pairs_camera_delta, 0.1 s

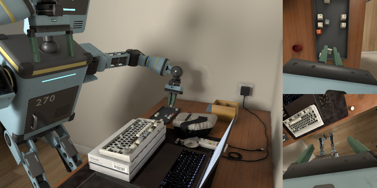R -278 -125 735, 3 95 31, -61 26 -75, 110. L 189 64 1454, -18 98 8, -76 -19 63, 16. Base. Camera 1319, -2 -95 -31

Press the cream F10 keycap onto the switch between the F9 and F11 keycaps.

R: position x=+0 y=+0 z=+0 | L: position x=-17 y=-11 z=-51 rotation rx=-0.1 ry=-0.8 rz=-0.3 grip=-2 | base forward=+0 left=+0 turn_left=+0.0
